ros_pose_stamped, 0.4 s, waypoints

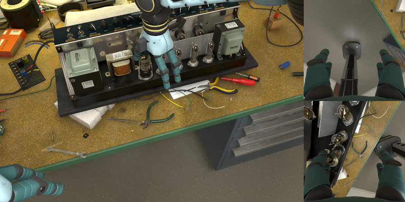R 495 -526 171, 0 0 -100, -92 39 0, 112, tips 20 -69 130, 19 66 131, -19 66 131, -19 -70 129. L 449 -58 344, 0 0 -100, 0 -100 0, 112, tips 19 66 131, 19 -66 131, -19 -66 131, -19 66 131. Camera 252 -95 684, 31 -51 -80, -88 -48 -4
right_pose: {position: {x: 0.4951, y: -0.5262, z: 0.1712}, orientation: {x: -0.552, y: 0.834, z: -0.002, w: 0.002}}
right_gripper: {position: 0.1117}
right_thumb: {thumb_x: 0.0196, thumb_y: -0.0694, thumb_z: 0.1297}
right_index: {index_x: 0.0186, index_y: 0.0657, index_z: 0.1312}
right_middle: {middle_x: -0.0186, middle_y: 0.0657, middle_z: 0.1312}
right_ring: {ring_x: -0.0186, ring_y: -0.0703, ring_z: 0.1293}
left_pose: {position: {x: 0.4487, y: -0.0584, z: 0.3438}, orientation: {x: -1.000, y: 0.000, z: 0.002, w: 0.001}}
left_gripper: {position: 0.1117}
left_thumb: {thumb_x: 0.0186, thumb_y: 0.0661, thumb_z: 0.1310}
left_index: {index_x: 0.0186, index_y: -0.0661, index_z: 0.1310}
left_middle: {middle_x: -0.0186, middle_y: -0.0661, middle_z: 0.1310}
left_ring: {ring_x: -0.0186, ring_y: 0.0662, ring_z: 0.1310}

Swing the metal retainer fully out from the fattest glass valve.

right_pose: {position: {x: 0.4655, y: -0.5138, z: 0.1712}, orientation: {x: -0.548, y: 0.836, z: 0.000, w: 0.000}}
right_thumb: {thumb_x: 0.0176, thumb_y: -0.0644, thumb_z: 0.1315}
right_ring: {ring_x: -0.0186, ring_y: -0.0625, ring_z: 0.1326}
left_pose: {position: {x: 0.4470, y: -0.0572, z: 0.3443}, orientation: {x: -1.000, y: 0.000, z: 0.000, w: 0.000}}
